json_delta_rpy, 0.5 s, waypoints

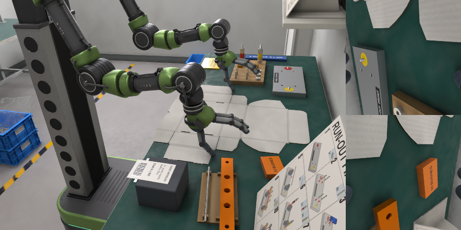R 677 -295 864, 70 12 -71, 70 13 71, 119, tips 0 -69 146, 12 68 147, -12 68 147. L 677 160 864, 70 -12 -71, -70 12 -71, 119, tips 0 68 146, 12 -68 146, -12 -68 146. Base. Camera 780 -1059 1417, -29 81 -51, 95 30 -7

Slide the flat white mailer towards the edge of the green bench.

{"right": {"position": {"x": -75.8, "y": 0.2, "z": -0.7}, "rotation": {"roll": 0.1, "pitch": 0.1, "yaw": 0.0}, "grip": 0.97, "thumb": {"thumb_x": 0.0, "thumb_y": -2.2, "thumb_z": -0.7}, "index": {"index_x": 0.0, "index_y": 0.6, "index_z": -0.1}, "middle": {"middle_x": 0.0, "middle_y": 0.6, "middle_z": -0.1}}, "left": {"position": {"x": -76.1, "y": -0.4, "z": -1.4}, "rotation": {"roll": 0.0, "pitch": 0.1, "yaw": -0.1}, "grip": 0.98, "thumb": {"thumb_x": 0.0, "thumb_y": 3.9, "thumb_z": -1.6}, "index": {"index_x": 0.0, "index_y": -0.1, "index_z": -0.1}, "middle": {"middle_x": 0.0, "middle_y": -0.1, "middle_z": -0.1}}, "base": {"forward": 0.0, "left": -0.1, "turn_left": 0.0}}
